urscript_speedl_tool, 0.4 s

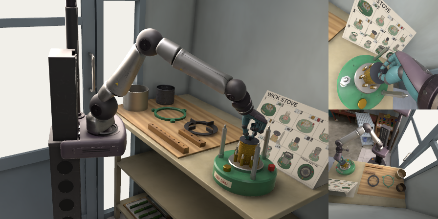R 370 583 1239, 0 100 3, 91 -1 40, 3, tips 15 34 124, 16 58 125, 7 44 65, -10 43 57, -21 42 52. Base. Camera 776, 2 37 93, 100 -6 0

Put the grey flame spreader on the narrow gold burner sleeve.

speedl(in_tool([-0.001, 0.000, -0.005, 0.00, 0.00, 0.00]), a=5)
rq_move(239)
set_thumb([-0.002, -0.022, 0.004])
set_index([-0.003, 0.020, 0.003])
set_middle([0.000, 0.000, 0.000])
set_ring([0.000, 0.000, 0.000])
set_little([0.000, 0.000, 0.000])
set_base([0.000, 0.000, 0.000])
